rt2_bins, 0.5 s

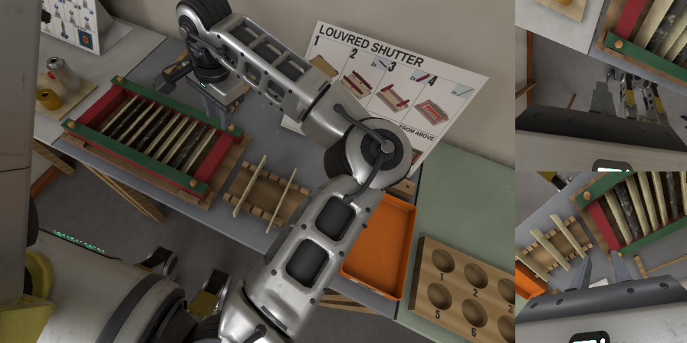R 428 -47 1073, 0 0 -100, 39 92 0, 36. L 287 402 1032, 0 0 -100, 6 -100 0, 0. Base. Camera 127 -220 1486, 45 11 -89, 34 -94 6

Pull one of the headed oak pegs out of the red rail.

0 141 130 111 128 127 81 171 158 103 107 129 127 134 255 128 128 128
